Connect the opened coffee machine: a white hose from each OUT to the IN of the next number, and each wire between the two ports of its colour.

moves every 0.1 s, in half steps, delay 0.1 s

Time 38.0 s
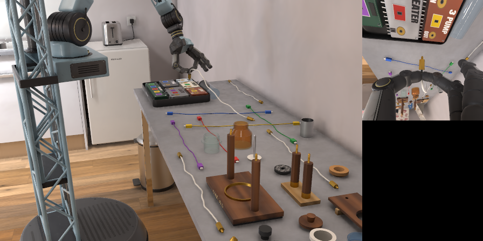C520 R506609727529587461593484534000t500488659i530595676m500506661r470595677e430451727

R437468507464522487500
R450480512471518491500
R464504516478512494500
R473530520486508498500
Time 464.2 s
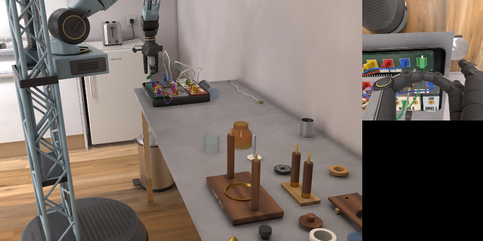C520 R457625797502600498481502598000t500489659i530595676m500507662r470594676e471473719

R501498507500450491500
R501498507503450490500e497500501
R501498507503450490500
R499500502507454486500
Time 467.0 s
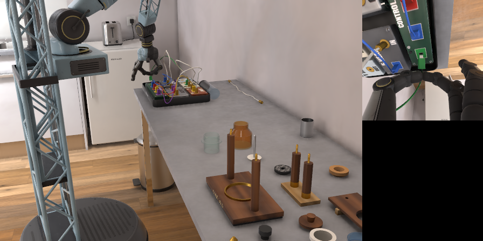C520 R453627802500596529400501498000t500489659i530595676m500507662r470595676e473471713

hold
Rt500506496i500499501m500489493
R497500501t500504497m500492495
Ri500501500r500502500
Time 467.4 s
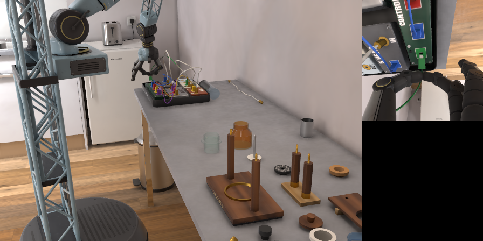C520 R453627802498595530400500494000t500489659i530595676m500507662r470594676e476473711

Ri500502499r500502499
Rr500502499
hold
Ri500501499
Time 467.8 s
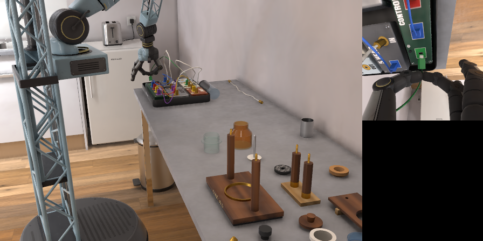C520 R453627803498595530400500494000t500489659i530597676m500507662r470596675e476473711

hold
Rr500501500
hold
R502504501
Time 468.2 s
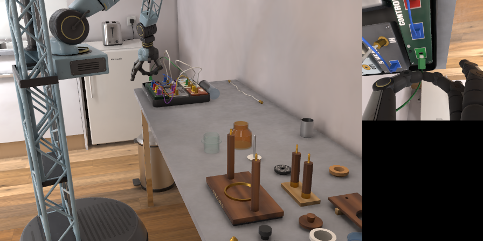C520 R453627803498595530400500494000t500489659i530597675m500507662r470598675e476473711

R505508504
R504512506
R501512503
R500510500
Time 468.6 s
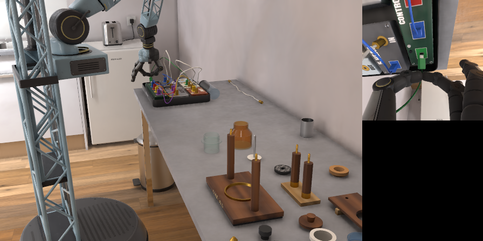C520 R453629803498596530400500494000t500489659i530597675m500507661r470598675e477474712

R501506498
R503504499
R500504500
R500504500
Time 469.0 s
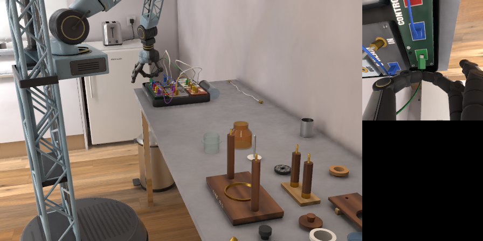C520 R453631803498595530400500494000t500489659i530597675m500507661r470598675e476475713

R500504500
R501504498
hold
R499502497
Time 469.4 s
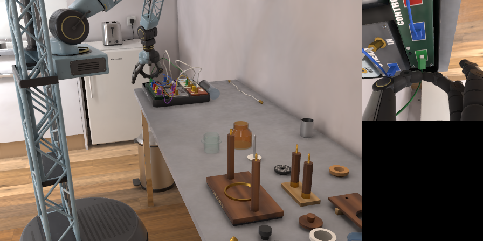C520 R453632803498595530400500494000t500489659i530597675m500507661r470598675e476476714

hold
hold
R501498498
R503488499500504500500
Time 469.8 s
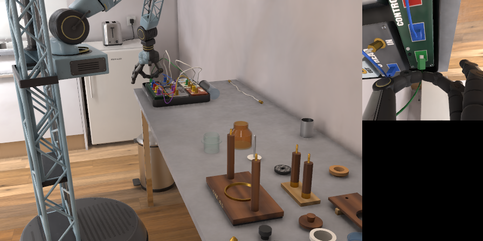C520 R453632803498595530400500494000t500488659i530597675m500507661r470598675e476476714

R503478499503508499500
R504478497505516498500e460460510
R503488495507524499500e460462514
R503492495509528500500t500506497i500499500m500491495r500499500e483482503
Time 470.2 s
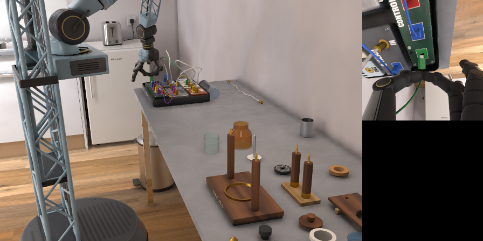C520 R454628803501595532400501502000t500488659i530597675m500507661r470598675e473471714

R507494495509530500500i500499501m500490494r500498501e510502489
R508494493510532498500t500507496i500498501m500488493e522512482
R504494495511534496500m500487492r500498501e527518480
R504494495511534496500t500509495m500486491
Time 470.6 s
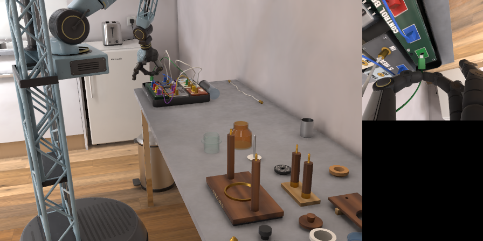C520 R455627802509592537403500524000t500489659i530596676m500507662r470596676e472470713

R507494495512542494500
R511490492514552493500
R508488493516560490500
R509488491515562487500
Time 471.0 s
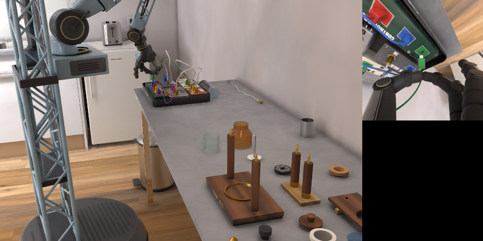C520 R457625801525588539416500554000t500489659i530595676m500507662r470595676e478475710

R503494493517562484500e494536550
R500500491518562482500e486542566
R494504490517562477500e473548585
R492506489515560474500e458552597
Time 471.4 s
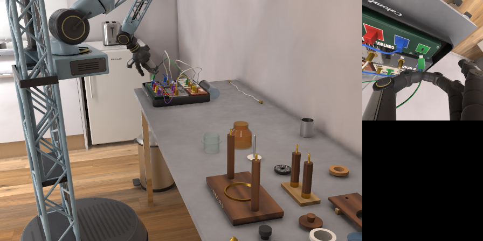C520 R459624799551580533447499585000t500489659i530595676m500507662r470595676e478482718

R487508489511560472500e448558604
R489508490508558470500e443560601
R490508493506550474500e448556586
R494508495503538479500e458546564
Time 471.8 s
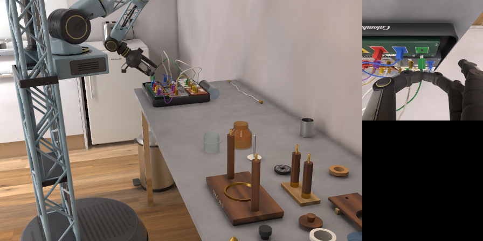C520 R458625796574566513485497599000t500489659i530595676m500507662r470595676e469492737

R495504496500526487500e471532542
R497502496498516490500
R499500497498508495500t500508495i500499500
Rt500506497i500499501m500489494r500499500
